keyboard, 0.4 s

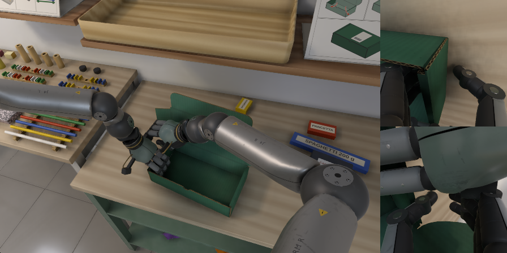R -155 664 542, -66 64 40, -58 -77 27, 17, tips 0 -18 145, 23 16 146, 0 16 147, -23 16 147. L -158 737 473, 30 95 0, -82 26 51, 30, tips 0 24 145, 23 -24 147, 0 -24 146, -23 -23 146. Base. Camera 763, -4 75 66, 100 6 0

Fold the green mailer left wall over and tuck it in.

R> z14 thumb 0 3 1 L> w2
